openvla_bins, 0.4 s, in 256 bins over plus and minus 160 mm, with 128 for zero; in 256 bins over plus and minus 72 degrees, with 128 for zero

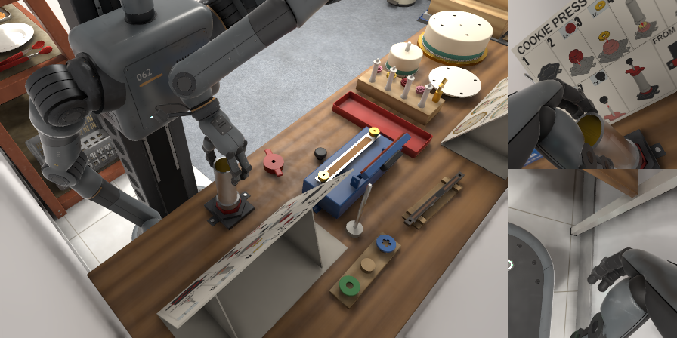R -344 363 1334, -28 29 92, 6 96 -28, 66, tips 16 5 124, 27 88 125, 6 88 125, -13 40 67. L -66 2 862, 0 68 74, -78 -46 42, 57, tips 17 -10 124, 27 -83 125, 6 -82 125, -13 -42 59. Base. Camera 1621, -2 -64 -77

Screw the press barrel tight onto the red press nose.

128 128 128 128 128 128 177 128 128 128 128 128 128 128 128 128 128 128 128 128 128 129 126 77 67 158 128 127 128 128 128 128 128 128 128 128 129 132 128 128 128
